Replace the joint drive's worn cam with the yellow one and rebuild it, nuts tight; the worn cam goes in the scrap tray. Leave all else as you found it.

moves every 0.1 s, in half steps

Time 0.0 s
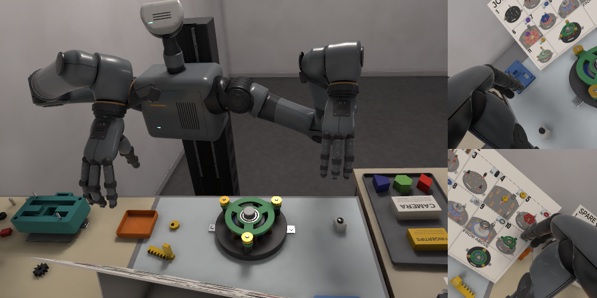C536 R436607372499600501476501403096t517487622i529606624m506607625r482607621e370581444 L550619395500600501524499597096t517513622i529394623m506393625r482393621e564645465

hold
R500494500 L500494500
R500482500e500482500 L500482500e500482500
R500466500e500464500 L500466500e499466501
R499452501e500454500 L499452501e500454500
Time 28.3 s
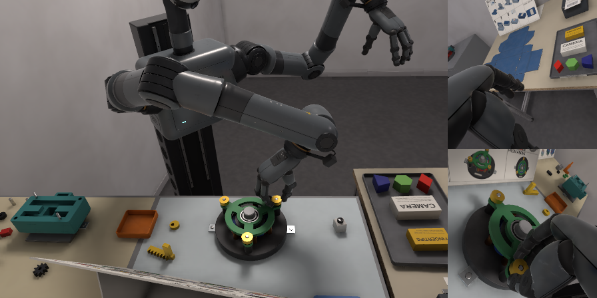C536 R517650394500600500404500470018t519529623i525564625m506562624r486542556e464563397 L609599486499600501446499584096t517513622i529394623m506393625r482393621e568624545

R498500513497394500500t498517495
R498500513499394501500
R497500511499392501500t498518494i499489496m500492497e459452503
R495500510500394500500e448454497
R495500510500394500500e438462489
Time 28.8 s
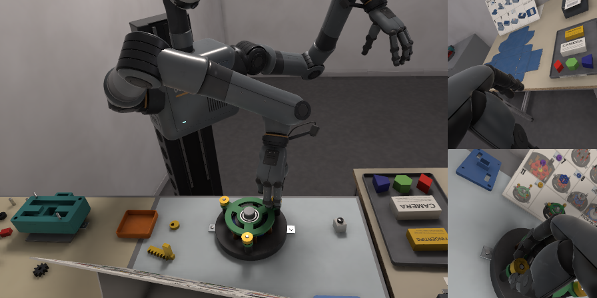C536 R518650394500600500472500404018t517531623i525566625m506564624r486542556e454552398 L609599486499600500446499584096t517513622i529394623m506393625r482393621e568625545

R497498508500394500500t500518494i499487496m500489496e429472482
R497498508500392500500t501520493i499486495m500488495e419480477
R495498507499392499500e412490473
R495498507500396497500e411502471
R497498506501402499500m500487495e416510474
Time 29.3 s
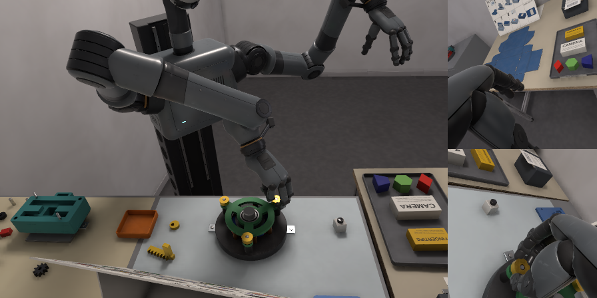C536 R517650394500600499564500423017t515531622i525565624m506565624r486542556e434548391 L609598486499600500446499584096t517513622i529394623m506393625r482393621e568625545

R497498506500408500500t503521493i499486496e431510482
R497498506500440497500
hold
R500498506501496499500t503520493i499487496
hold
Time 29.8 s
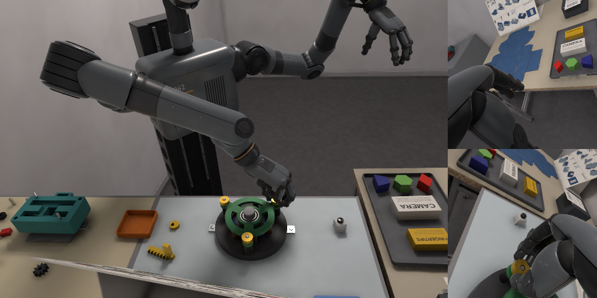C536 R517650395500600499591500458017t515530623i525564624m506565624r486542556e424550388 L609599486499600500446499584096t517513622i529394623m506393625r482393621e568625545

Rt503518494i499489496m500489495
Rt503514496i499491498m500491497
Rt501506499i500497499m500496499
R498498504501502499500t500499500i500501500m500501500
R498498504501506499500i500501500m500501500e504492507
R500498506501510499500t500499500i500501500m500502500
R500500506501518501500t500498500i500502500m500502500
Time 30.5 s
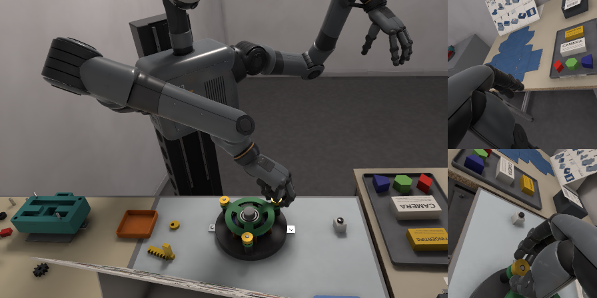C536 R517650395500600500588500452022t515528623i525566625m506568625r486542556e425549389 L609599486499600500446499584096t517513622i529394623m506393625r482393621e568625545

R498500504501532501500t500495500i500505500m500504500r500500501
R498500504501562501500t501493500i501506500m500506499r500499505
R500500503501590499500m500505499r500497506e574484527
R503500503500602500500m500502500r500498507
R503500500500606500500r500499505
